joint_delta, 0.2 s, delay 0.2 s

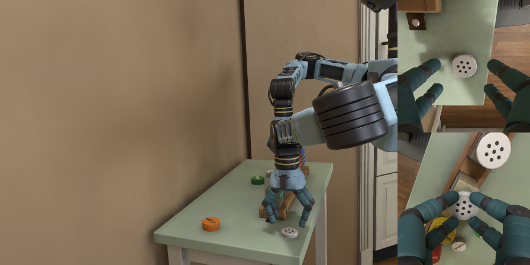R joints 109 32 -108 120 101 -76 60, 369 -67 139, 0 0 -100, 91 41 0, 11, tips 20 -13 129, 19 15 129, -19 14 129, -19 -14 129. L joints 88 66 -107 135 -104 77 -116, 333 209 47, 0 0 -100, -99 11 0, 56, tips 19 36 130, 19 -36 131, -19 -36 131, -19 36 131. Torso joints 706. Base. Camera 242 1046 420, 35 -92 -17, -94 -34 -7

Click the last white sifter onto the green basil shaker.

R499501500501500501500489t498510496i500482492m500483492r500519491 L497500499499496498501501t500500500i500500500m500500500r500500500 B500500500
